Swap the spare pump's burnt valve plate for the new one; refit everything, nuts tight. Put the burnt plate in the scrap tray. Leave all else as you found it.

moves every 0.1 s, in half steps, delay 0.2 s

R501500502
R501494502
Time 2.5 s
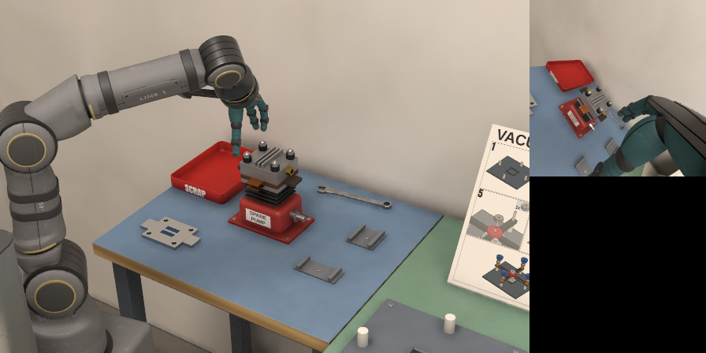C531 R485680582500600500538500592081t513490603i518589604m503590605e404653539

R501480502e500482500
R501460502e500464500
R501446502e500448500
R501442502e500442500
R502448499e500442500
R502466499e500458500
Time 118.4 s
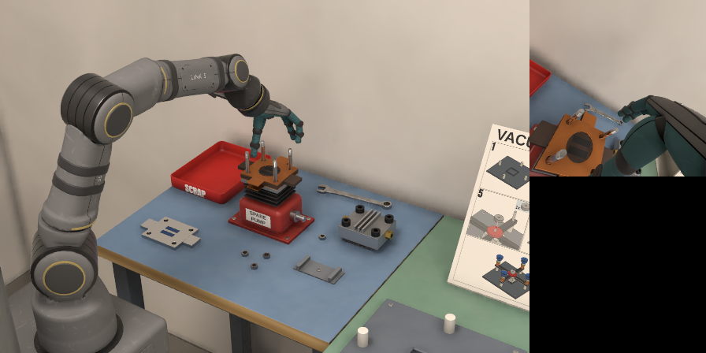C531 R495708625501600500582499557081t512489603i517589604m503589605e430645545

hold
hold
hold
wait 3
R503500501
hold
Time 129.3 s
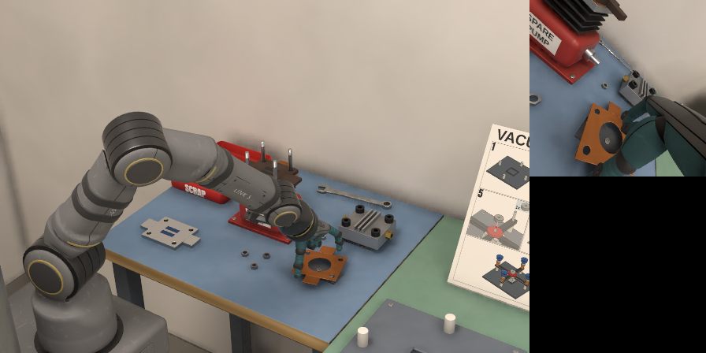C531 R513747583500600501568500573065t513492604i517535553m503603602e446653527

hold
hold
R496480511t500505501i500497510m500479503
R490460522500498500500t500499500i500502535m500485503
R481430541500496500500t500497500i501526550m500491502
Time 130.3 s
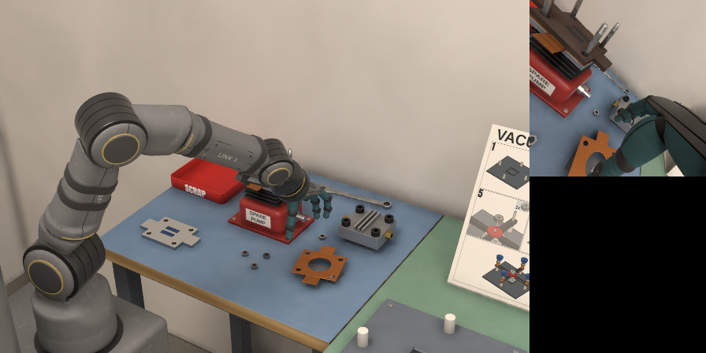C531 R509729593500600501566500576081t513490603i517582606m503589606e438647531

R458392587502490499500
R457406594502490499500
R450440608500490500500
R448482613500492500500
R454532602500494500500
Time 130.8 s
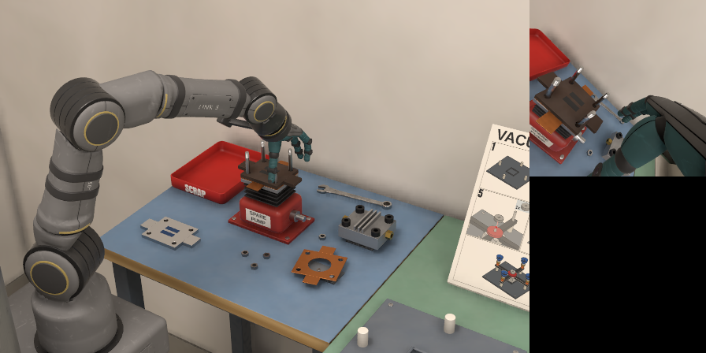C531 R501708610501600501561499579081t513490603i518589604m503589606e429644538

R464568580502494499500
R478582549
R489580525
R495564509
R497546503
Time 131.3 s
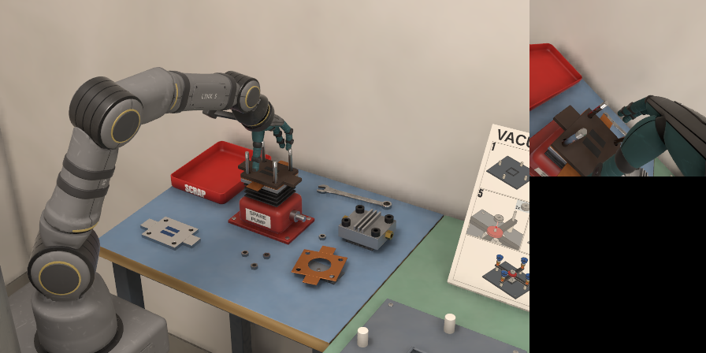C531 R494716626501600501557499582081t513489603i518589604m503589606e434646543

R500528500
hold
hold
hold
hold
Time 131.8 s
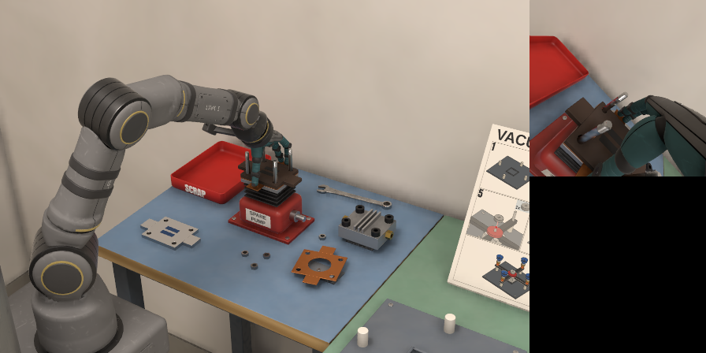C531 R493723627501600502557498582081t513489603i518589604m503589605e437647545

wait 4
Rt500506501i500495501m500498499
Rt500509501i500493501m500492500
Ri500493501m500489500
Rt500507500i500494500m500494500
Rt500502500m500494500
Rt500516502i500491502m500497501
Rt501530500i499482502m500492501
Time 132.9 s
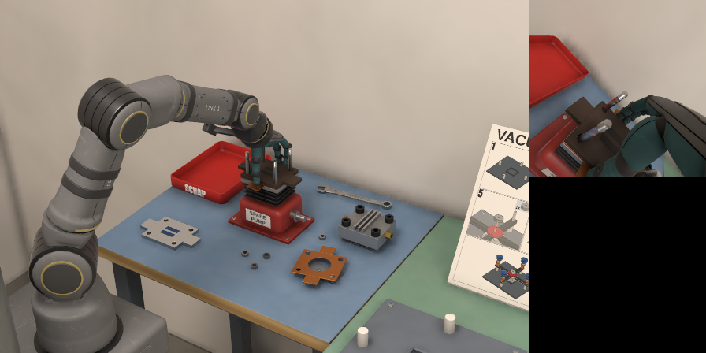C531 R493723627501600501557498582073t513496604i518582605m504582605e437647545

Rt501535498i499479501m500491500
Rt501535498i499478501m500489500
Rt502537497i500476500m500488500
Rm500489500
Rt502540495i499474499m500488499
R502500499t502542494i499473499m500487499
R502488499
R502474499t503541495m500488500
R501458502t502539496i499474500
R501450502
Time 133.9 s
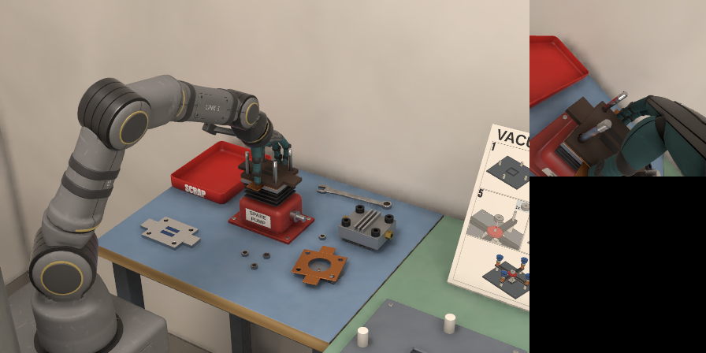C531 R493723627501600501557499582070t513499605i518581606m503581605e437647545

R501448502t503542494i499473499m500487499
R503448501t503543494i499472499
R501448502t503543493i499471499m500486499
R501446502
R498446505t503543494i499472499
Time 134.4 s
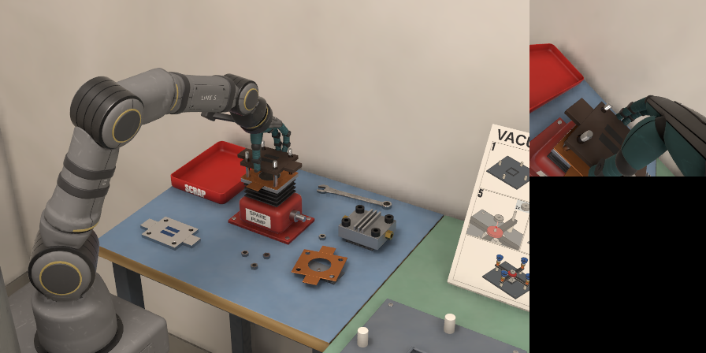C531 R493715627501600501557498582070t513499605i517581606m503581605e434646544

R494448511500496500500
R477460541500486500500e515506504
R456474573500472500500e533516516
R439486602500462500500
R430496617500456500500
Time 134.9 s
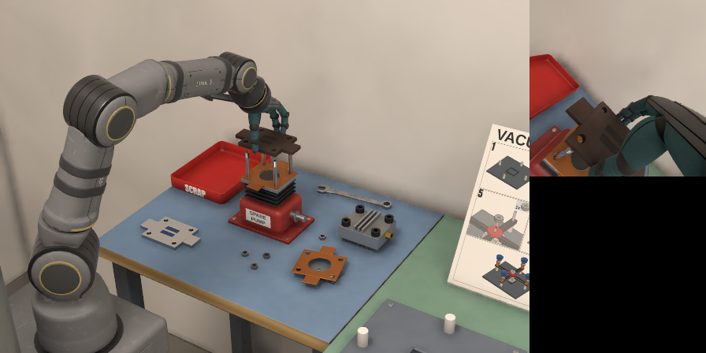C531 R492705629501600501555498583070t513499605i517581606m503581605e433645543

R425514621500452500500t503542494m501487499
R428536618501450502500
R435566604503450501500
R446594590503450501500
R453614576502452499500
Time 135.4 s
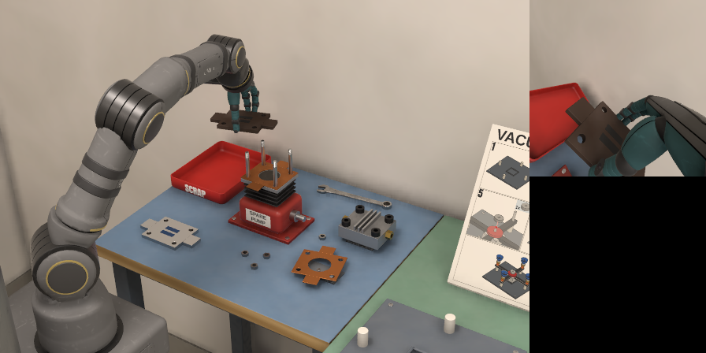C531 R479705650501600501529499596070t513499605i517581606m503581605e443652552

R457622570502452499500
R461618564502456499500
R466606555502460499500
R474588540502470499500
R483568525502480499500
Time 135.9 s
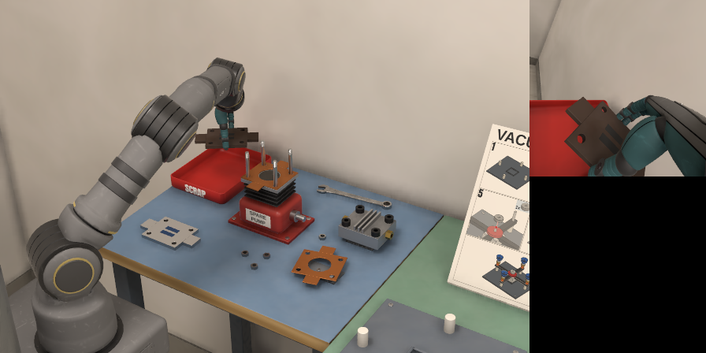C531 R470726667500600501497499600070t513499605i517581606m504581605e453666565

R492542512
R498522505
hold
hold
hold
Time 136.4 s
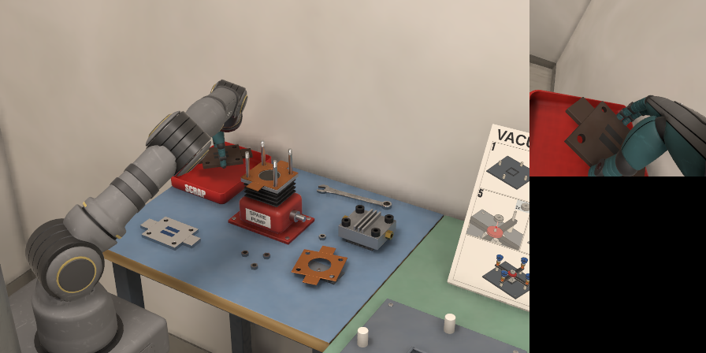C531 R466739672500600502483498599070t513499605i517581606m504581605e456676571

hold
hold
hold
R499496498
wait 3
R502516499
R502534499
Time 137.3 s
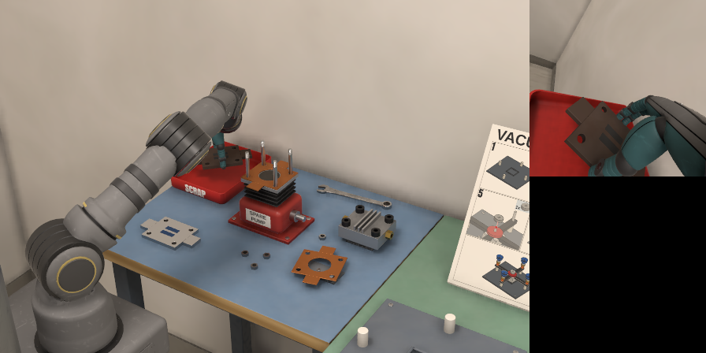C531 R466739672500600502483498598070t513499605i517581606m504581605e456676571

R501550497
R500552500
R499546498
R500534500
R499520498
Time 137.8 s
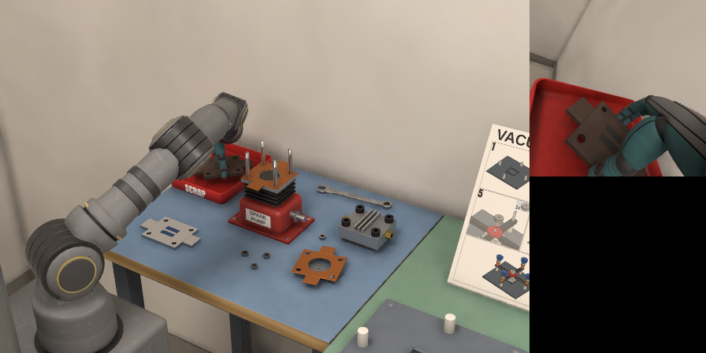C531 R466747672500600502483498599070t513499605i517581606m504581605e457678572

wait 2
R502500499
R502498499t503541494i500473499m499487499
hold
Rt501521500i500486501m500493500
Rt499500500i499500500m501500500
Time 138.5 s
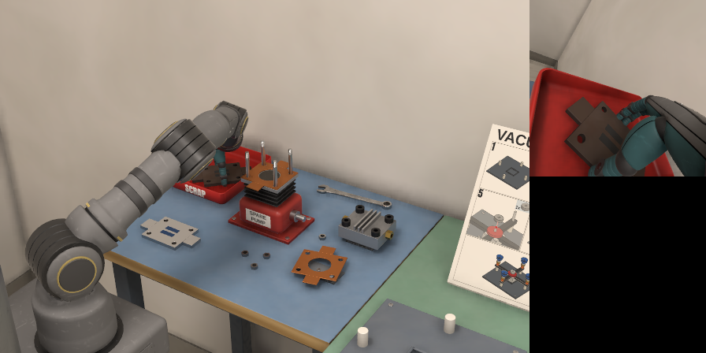C531 R466751672500600502483498598070t513499605i517581606m503581605e458680573

Rt500499500i500501500m501501500
Rt500499500i500502500m500502500
Rt500499500i500502500m500502500
Rt500499500i500502500m500503500
Rt500495499i500505499m500506500
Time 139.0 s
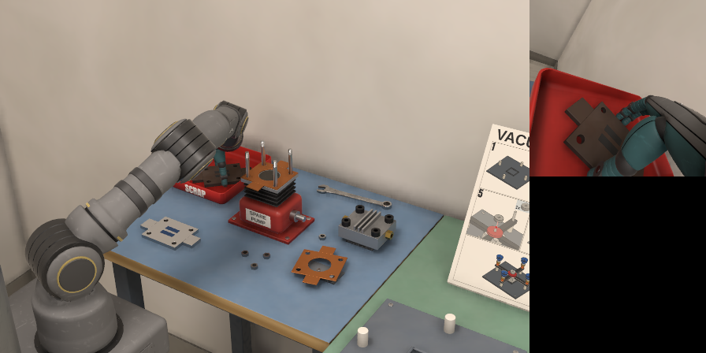C531 R466750672500600502483498598075t513495604i517583605m503583605e458680573

Rt500495499
Rm500504500
Ri500501500
Rt500499500
hold
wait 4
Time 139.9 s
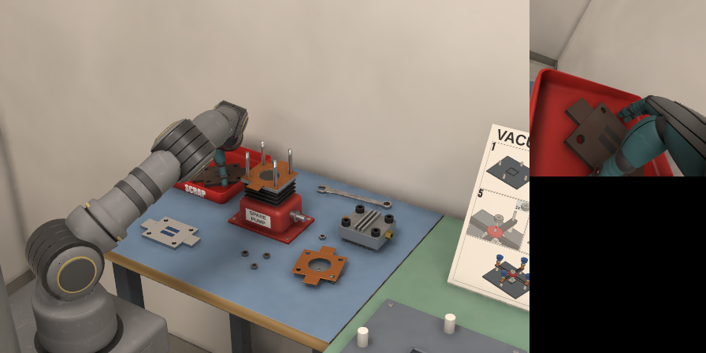C531 R466750672500600502483498598081t513490603i517588605m503589605e458680573

R500490500
R500474500
R500460500
R502456499
R501464497
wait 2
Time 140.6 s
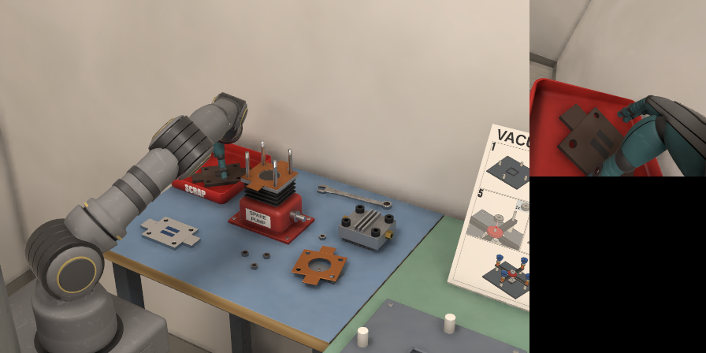C531 R466745672500600502483498598081t513490603i517588605m503589605e457678572

R500496500
hold
hold
R493488485498506501500
R485480467500514500500e494458468
R470474434500526500500e476418443
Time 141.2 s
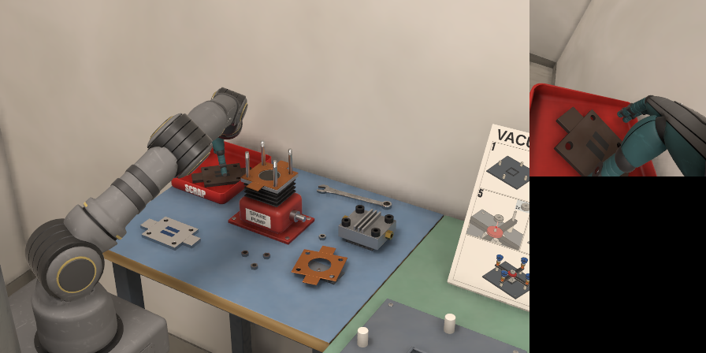C531 R466743672500600502483498599081t513490603i517588605m503589605e457677572

R457478405500538500500
R447482381498546501500
R443488368499552503500
R443490363499554503500
R442492362498556501500
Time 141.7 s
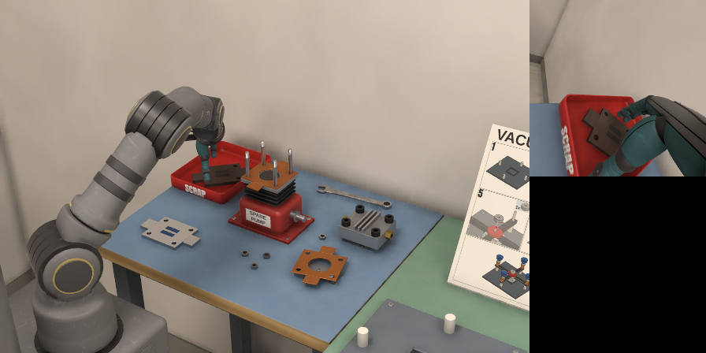C531 R459739658501600502504498600081t513490603i517588605m503589605e450662562

R443496363498556501500
R444502367498556501500
R449512382498550501500
R457522401498544501500
R467530427500534500500
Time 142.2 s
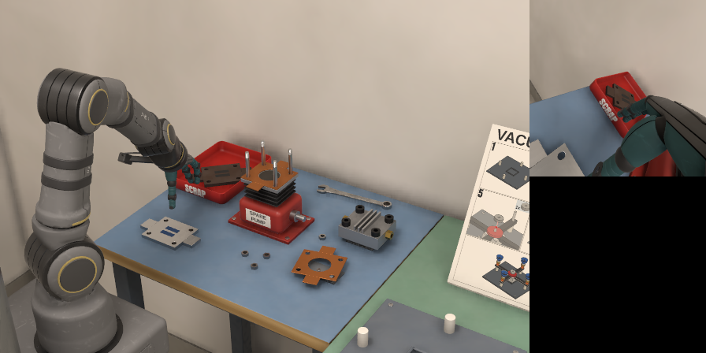C531 R447738631501600502540498592081t513490603i517588605m503589605e422644549

R480536452500524500500
R488530474
hold
R498508496
hold
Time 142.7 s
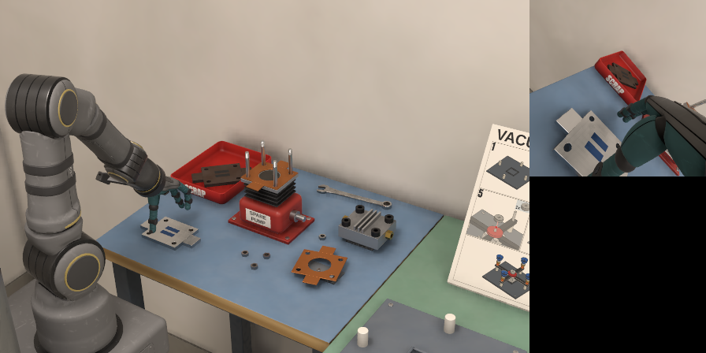C531 R442744619501600501557498582081t513490603i517588605m503589605e411642542

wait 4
R501500502
hold
hold
hold
R504520500500502500500
R504536500
R505546502
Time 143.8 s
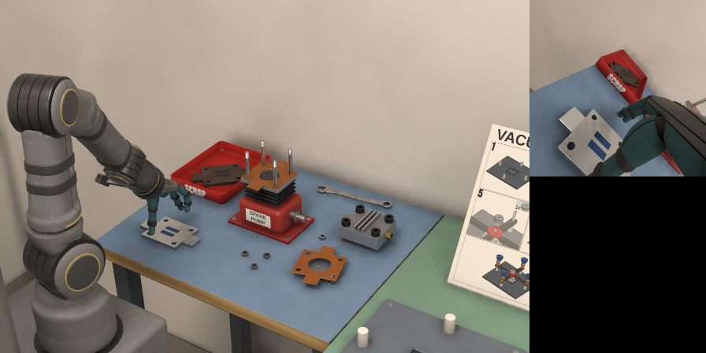C531 R441744619501600501557498582081t513490603i517588605m503589605e412642543

R502540504
R501526502
R500514500
hold
hold
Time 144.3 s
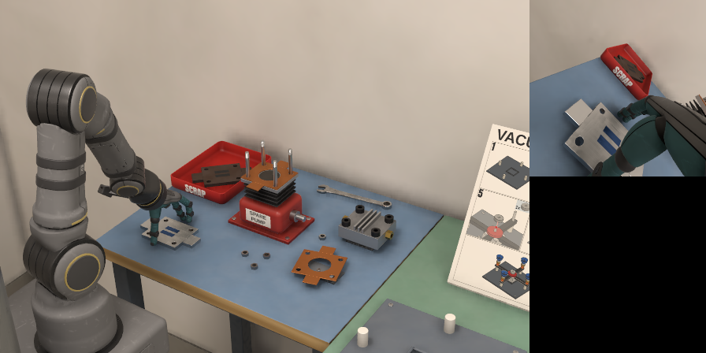C531 R442751619501600501558498582081t513490603i517588605m503589605e418643548

hold
hold
Rt500505501i500495501m500494500
Rt500510501m500489500
Rt500508501
Rt500506500i501504499m500495500
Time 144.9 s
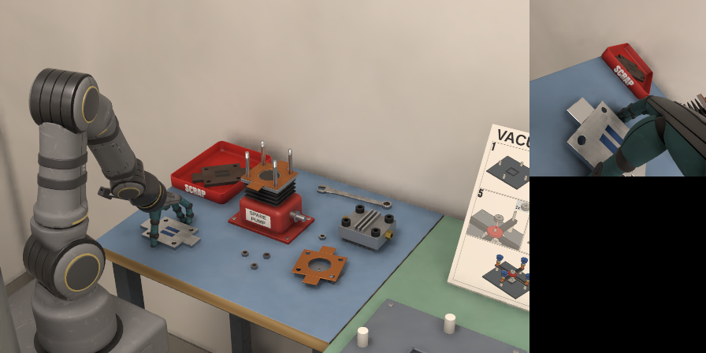C531 R442752619501600501558498582081t513490604i517586605m503589605e418643549

Rt500509501i501500500m500499500
Rt501526501i500488502m500494500
Rt502541497i499476502m500487500
Rt502545495i499474502m500484500
Rt502545493i499473501m500483499
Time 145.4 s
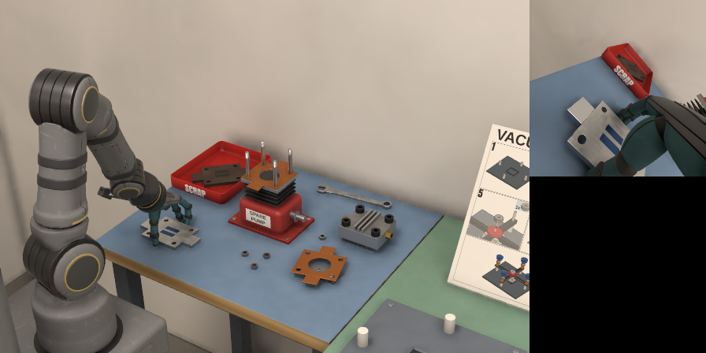C531 R442752619501600501558498582073t513497604i518583606m503582605e418643549

hold
Ri499473500
hold
hold
hold
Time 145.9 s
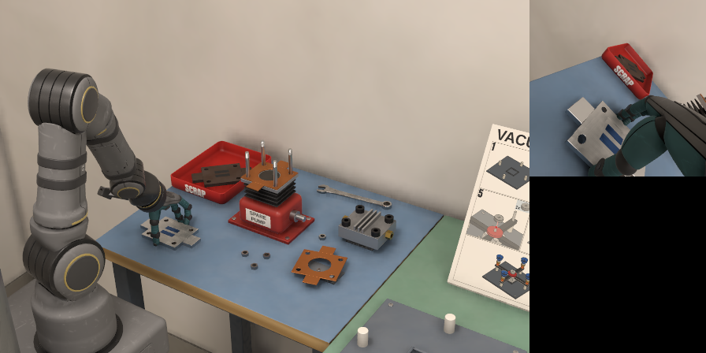C531 R441752619501600501557498582070t513499605i517581607m503581605e418643549

R503494503
R505478502
R510460502
R517444503
R524434505
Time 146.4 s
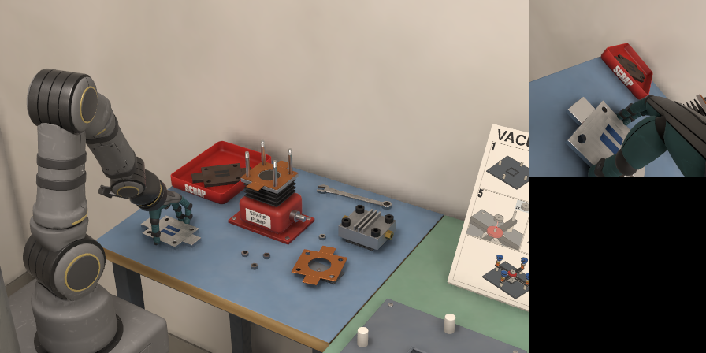C531 R442751619501600501558499582070t513499605i517581606m503581605e418643548

R531428506
R536420508
R539412509
R544402509
R549390511
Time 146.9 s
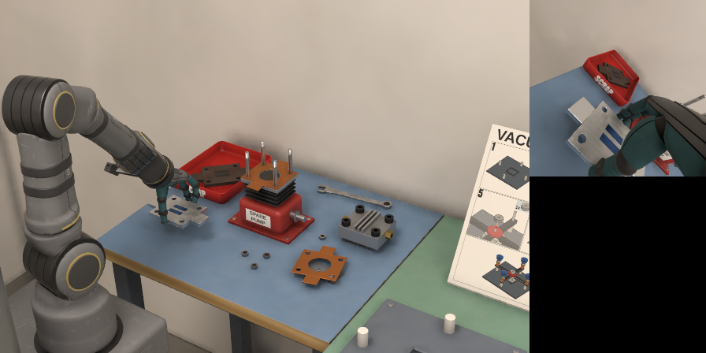C531 R447737619502600501558498581070t513499605i517581606m503581605e411642541

R555378510
R560372512
R572378514
R592402515
R614432519
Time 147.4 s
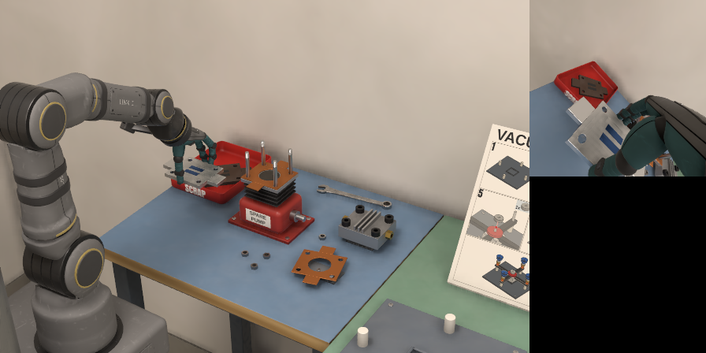C531 R457715621501600501558498582070t513499605i517581606m503581605e409641534

R633462521
R637484522
R630496520
R611504518
R581512514
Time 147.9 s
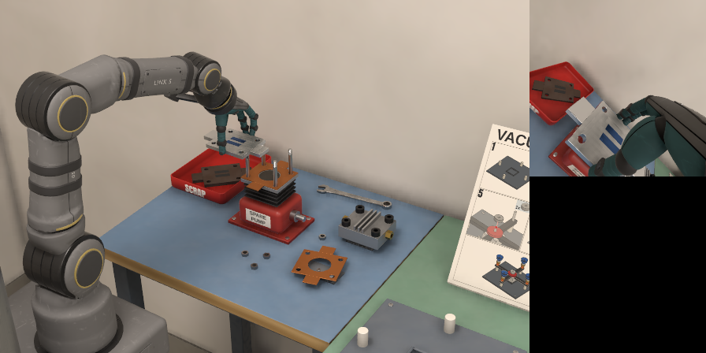C531 R480704625500600501557499582070t513499605i517581606m503581605e416642542

R552516507
R526514504
R512506501
Rt501544493m501483499
hold
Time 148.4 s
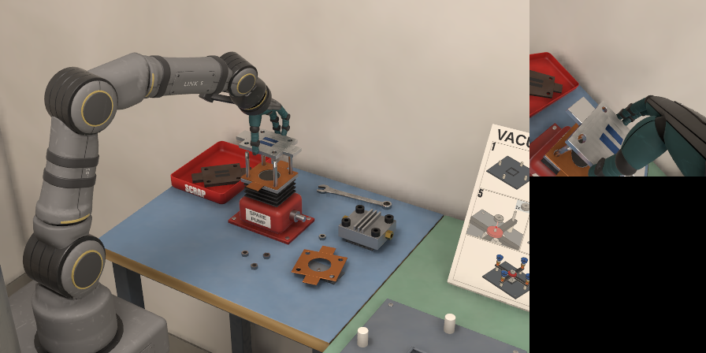C531 R493707627501600501558499582070t513499605i517581606m503581605e424644551

hold
hold
R499498498499500498500
R497500499
R497504499
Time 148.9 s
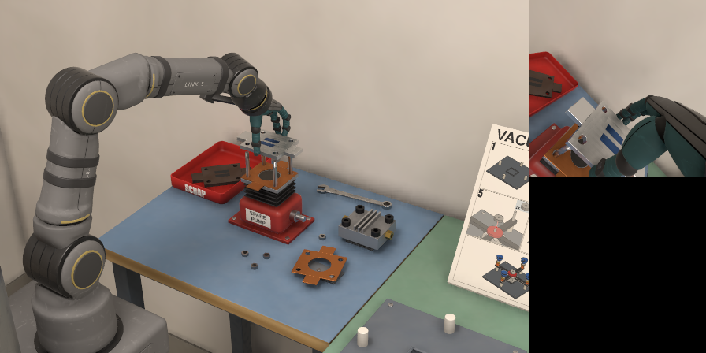C531 R493707627501600501558498582070t512499605i517581606m504582605e424645551

R499510498
R502512499
R502514499
R500514500
R500514500
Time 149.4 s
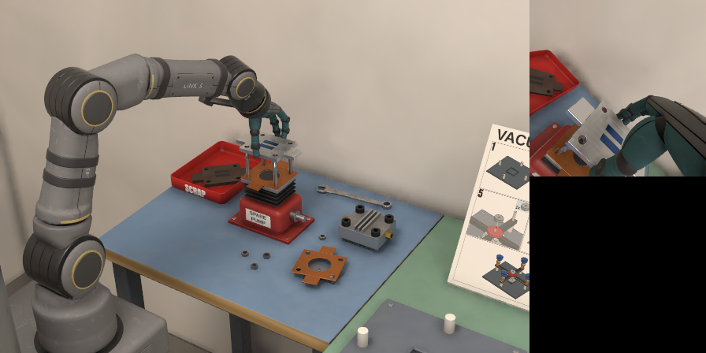C531 R493708627502600501558498582070t512499605i517581606m504582605e424644551

R500514500
R502514499
R502514499
R502514499
R500514500t503544493m500482499
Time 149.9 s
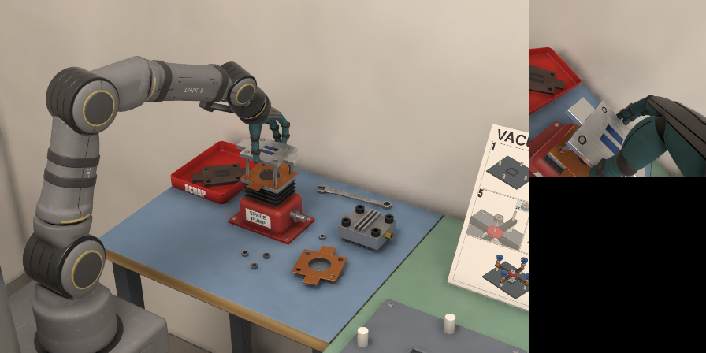C531 R493711627502600501558498582070t512499605i517581606m504582605e424645551

R500514500
R500514500
R502514499
R502514499
R502514499
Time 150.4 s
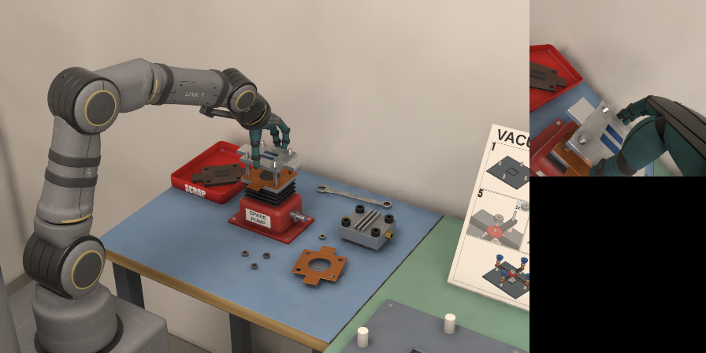C531 R493714627502600501558498582070t512499605i517581606m503582605e425645552

R500514500
R500514500
R500514500
R502514499
R502514499
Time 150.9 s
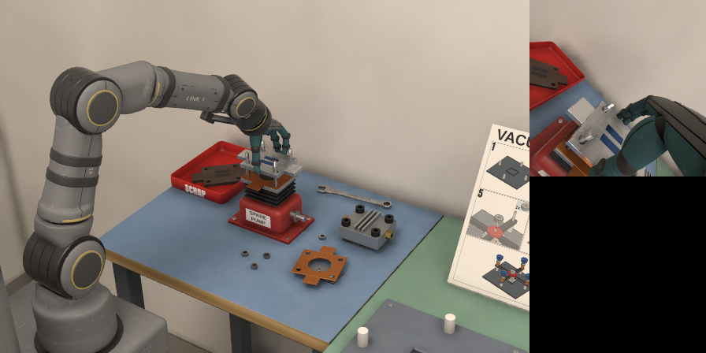C531 R493717627502600501558498582070t512499605i517581606m503582605e425645553

R502514499t504544493
R500514500
R500514500
R500514500
R500514500
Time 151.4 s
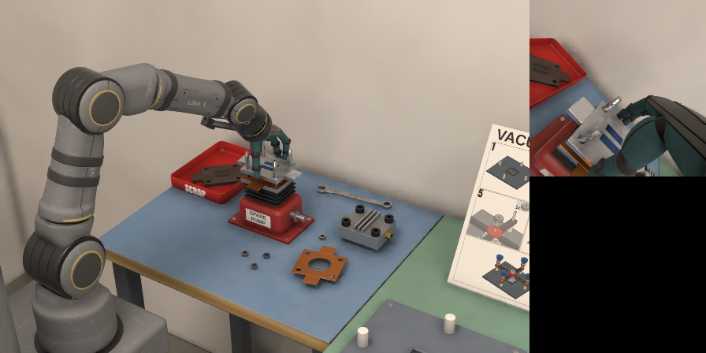C531 R493720627502600501558498582070t513499605i517581606m503581605e426646553

R500514500
R500512500
R502508499
hold
hold
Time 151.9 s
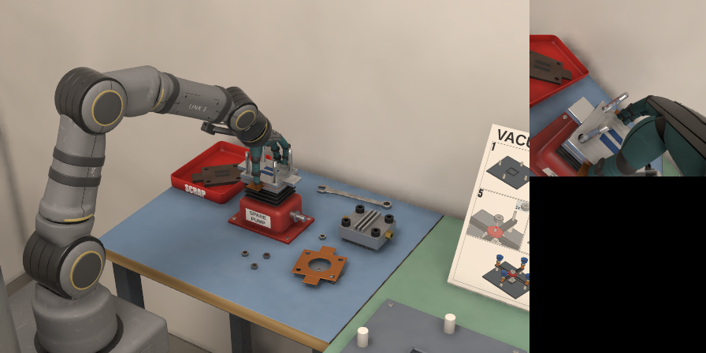C531 R493723627502600501558498582070t513499605i517581606m503581605e427646554

hold
R502498499
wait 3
R500500500t500532498i500481502m500488500
R500502500t500509501i500495501m500496500
Rt500499500i500501500m500501500
R502504499t500499500i500501500m500501500
Rt500499500i500501500m500502500
R502502499t500499500i500501500m500502500
Rt500495499i500502499m500507500
Rt500493499i500504499m500508500
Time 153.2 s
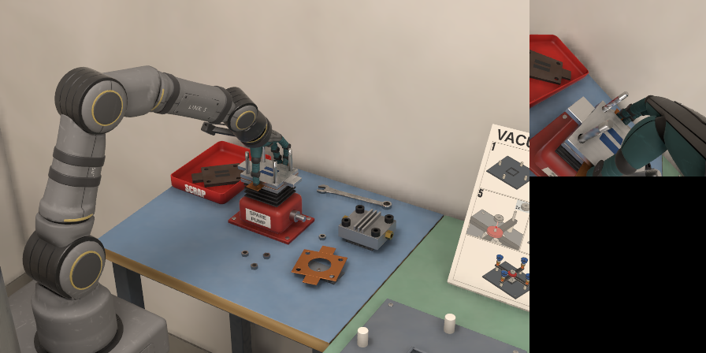C531 R493723627502600501558498582075t513496605i517584606m503584605e427646554

Rt499492498i500505498m500507500
Rt499494498i500506498m501504500
Ri500504499
Rt500501500
Rt500502501
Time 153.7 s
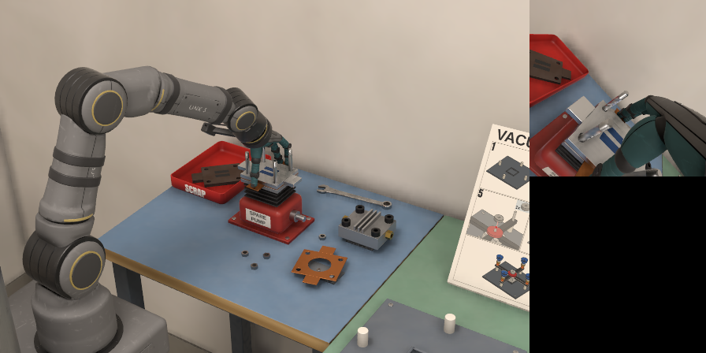C531 R493723627502600501558498582081t513488603i517588605m503592605e427646554

Rm500499499
R501496502
R501484502m500498499
R500468500m500498500
R502454499
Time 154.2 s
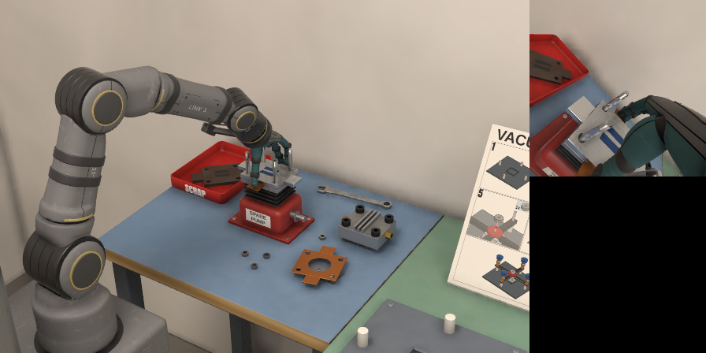C531 R493723627502600501558498582081t512489603i517590604m504591605e427646554

R502448499
R502450499
R500460500
R500474500
hold
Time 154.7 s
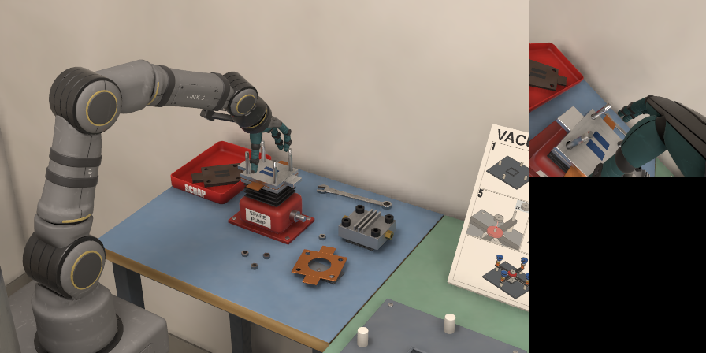C531 R493715627502600501558498582081t512489603i517590604m504590605e425645552

hold
hold
R502496499
R506484493
R511468480
R524458452500502500500
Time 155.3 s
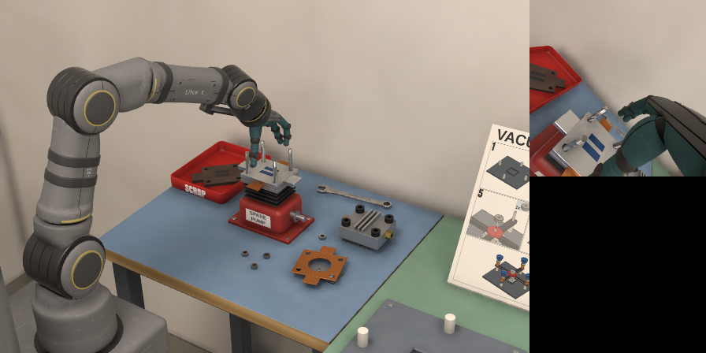C531 R493712627502600501558498582081t512489603i517590604m504590605e425645552

R538460424498504501500
R550480401498506501500
R554506390499506503500
R550544396501506502500
R546574407501508502500
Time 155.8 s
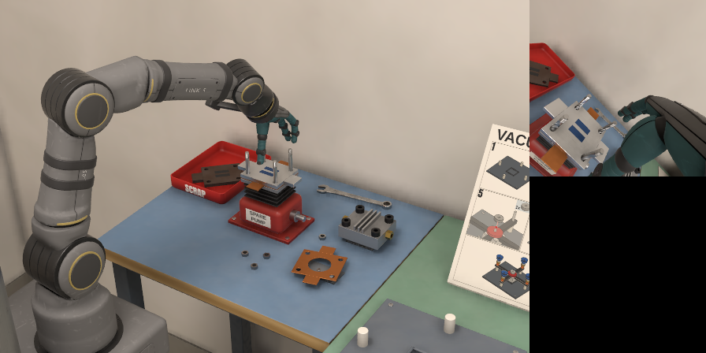C531 R498706617502600500559498581081t512489603i517590604m504590605e423644547

R541598416
R539608421498508501500
R537610422498508501500
R536608424498508501500
R532600431
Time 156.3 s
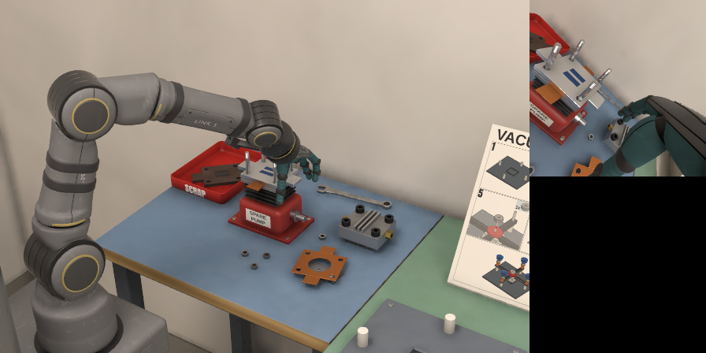C531 R506719599501600501562499578081t512489603i517590604m504590605e426644545

R529588439500506500500
R523570454
R516554468
R510534482
hold
